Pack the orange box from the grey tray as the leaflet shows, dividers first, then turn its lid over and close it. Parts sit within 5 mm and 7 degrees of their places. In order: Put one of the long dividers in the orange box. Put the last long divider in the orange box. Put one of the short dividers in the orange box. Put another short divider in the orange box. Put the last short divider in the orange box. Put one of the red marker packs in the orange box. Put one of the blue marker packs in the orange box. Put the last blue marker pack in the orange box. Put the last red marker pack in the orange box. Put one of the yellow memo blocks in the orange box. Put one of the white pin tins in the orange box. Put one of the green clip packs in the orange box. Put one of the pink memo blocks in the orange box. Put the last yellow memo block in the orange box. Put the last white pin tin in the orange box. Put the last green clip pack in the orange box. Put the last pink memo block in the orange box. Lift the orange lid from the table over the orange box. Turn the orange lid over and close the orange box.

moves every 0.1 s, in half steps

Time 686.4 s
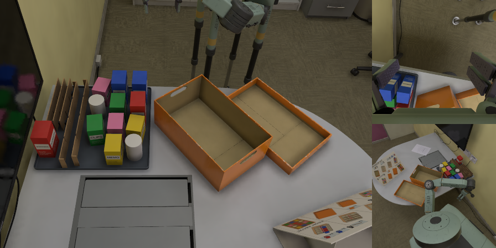C552 R491714565500600500597500526120e560681514

hold
B500499500
B500496501
B500492501
B499487502
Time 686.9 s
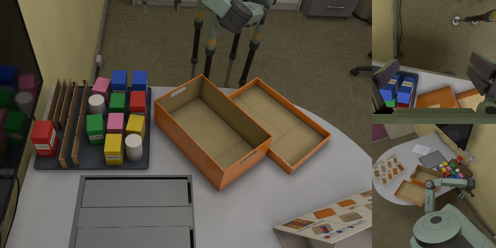C552 R490714564500600500597500526120e559681513

B499483503
B499479504
B499475504
B498471505
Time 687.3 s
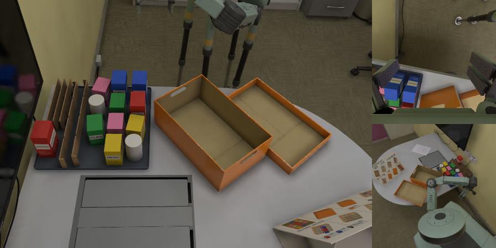C552 R483714562500600500596500527120e552681511

B498469505
B498466506
B498463506
B498460507
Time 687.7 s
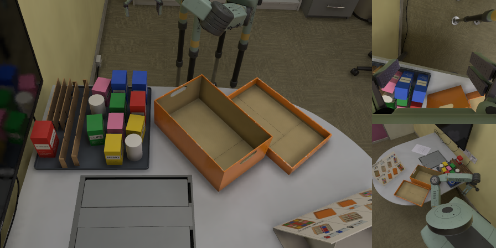C552 R470714557500600500596500528120e541681508

B498458507
B498457507
B498455507
B498454508
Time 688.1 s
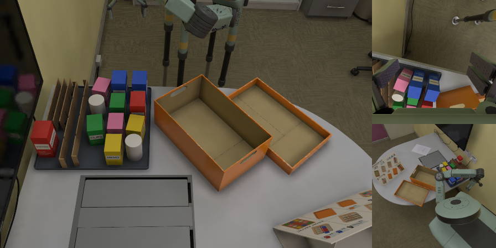C552 R457714552500600500595500530120e526681503

B498454508
B498454508
B498455508
B498455508
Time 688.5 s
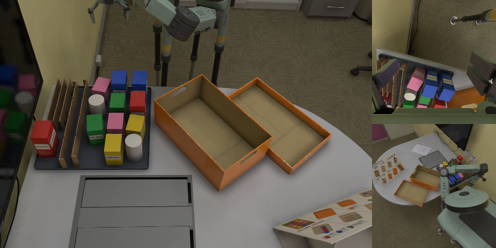C552 R438714544500600500595500533120e510681497

B498456507
B498456507
B498459507
B498461507
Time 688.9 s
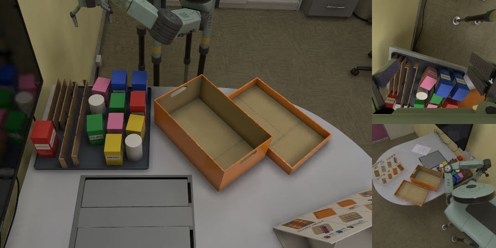C552 R422714537500600500594500535120e496681492

B498464506
B498467505
B498470505
B499474505
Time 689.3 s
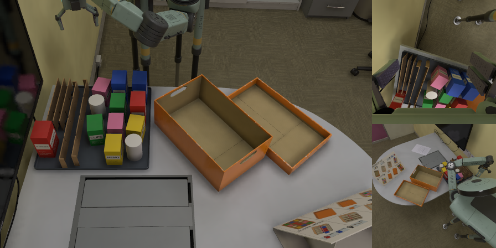C552 R410714531500600500593500536120e485681488

B499476504
B499481503
B499485502
B499489502
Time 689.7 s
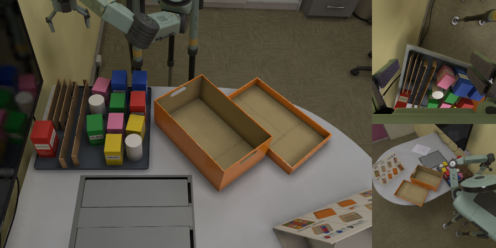C552 R403714528500600500593500537120e478681485

B500493502
hold
hold
hold
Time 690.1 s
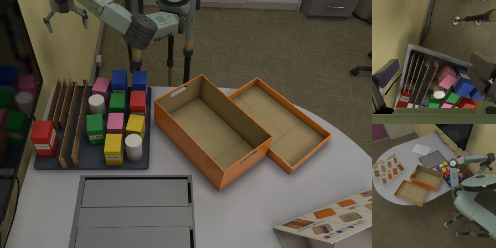C552 R402714527500600500593500537120e477681484

hold
hold
hold
R502508477500504500460
R505518448500508500460
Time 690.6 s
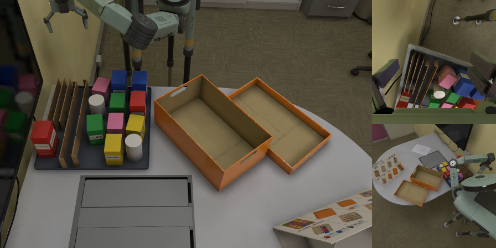C552 R402715525500600500593500536120e477681484

R508526422500512500460
R508530411500514500460
R507532404500516500460
R508534402500516500460e544512485
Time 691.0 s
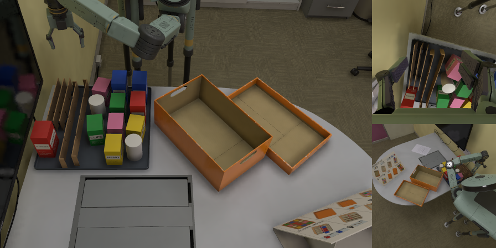C552 R404721507500600500596500527091e484689479

R507532404500516500460e542504490
R509532403498516501460
R508532402498516501460
R507532404498516501460
